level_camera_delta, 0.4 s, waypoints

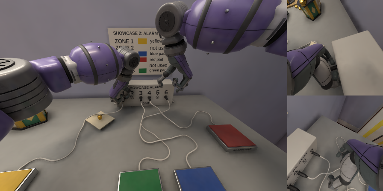R 103 147 361, -35 92 16, 94 34 7, 40, tips 15 9 115, 15 85 117, 6 44 74, -10 41 66. L -99 246 432, 30 90 30, 91 -37 20, 12, tips 17 -28 106, 17 -67 108, 6 -43 72, -10 -41 65. Base. Head -3 26. Camera 294, 0 45 90, 100 0 0

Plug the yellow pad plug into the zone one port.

R500500500500500500499t499500500i500500500m500500500r500500500 L482442455497510501527t497518509i498483508m500500501r500500501 B500500500
